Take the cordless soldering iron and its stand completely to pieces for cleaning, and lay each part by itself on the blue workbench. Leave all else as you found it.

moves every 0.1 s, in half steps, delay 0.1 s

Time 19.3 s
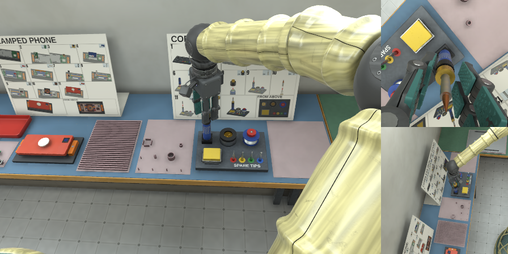C548 R501650399500600500473500596034e545542300

R500498500498610501500e435456498
R500500500499598498500
R500500500499558498500e459476499
R500498500500520500500
hold
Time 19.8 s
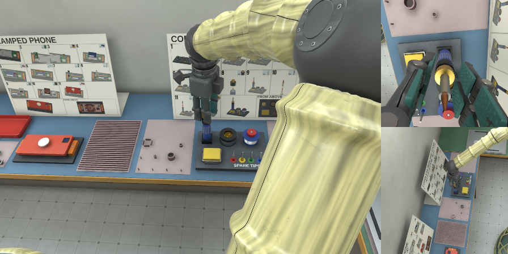C548 R501649399500600500548500588034e533534300

hold
R497500500502500499466
hold
hold
hold
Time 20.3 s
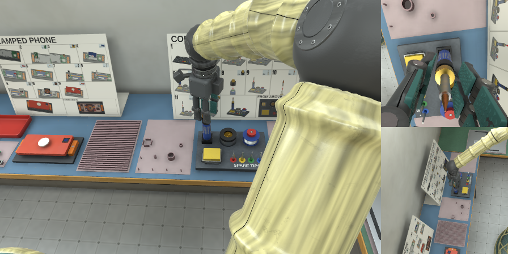C548 R501650399500600501548500587034e532533300

hold
hold
R500498500498490501500
R500498500500450500500e537524502
R500498500500410500500
